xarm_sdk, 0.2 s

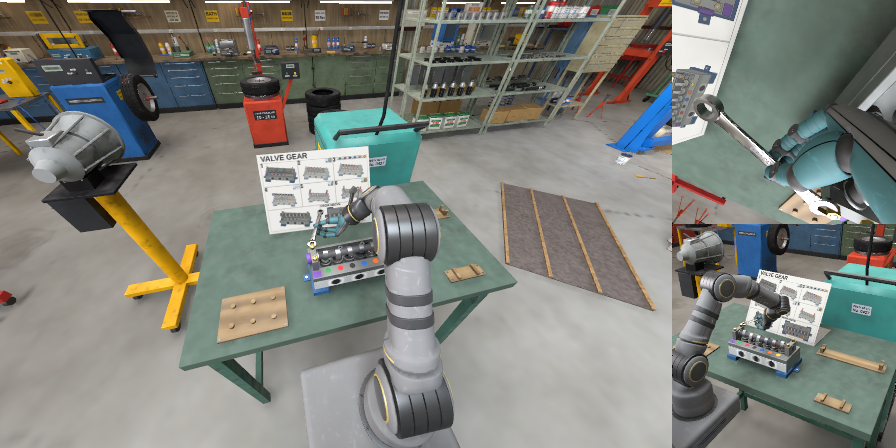R 543 70 127, 32 94 -12, -13 -8 -99, 0, tips 12 32 105, 19 44 105, 5 45 105. Base. Camera 19 139 652, 70 -18 -70, -24 -97 0
arm.set_servo_cartesian([543.3, 70.2, 126.8, -97.2, 5.6, -19.7])
arm.set_gripper_position(0)
arm.move_thumb(11.9, 32.4, 104.8)
arm.move_index(19.5, 43.8, 105.0)
arm.move_middle(4.8, 45.5, 104.9)
base.move(0.0, 0.0, 0.0)

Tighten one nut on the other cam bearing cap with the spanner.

arm.set_servo_cartesian([551.9, 69.5, 127.6, -97.1, 5.5, -19.7])
arm.move_thumb(14.1, 46.7, 99.6)
arm.move_index(17.7, 36.1, 101.8)
arm.move_middle(4.5, 39.7, 102.2)
base.move(0.0, 0.1, 0.0)
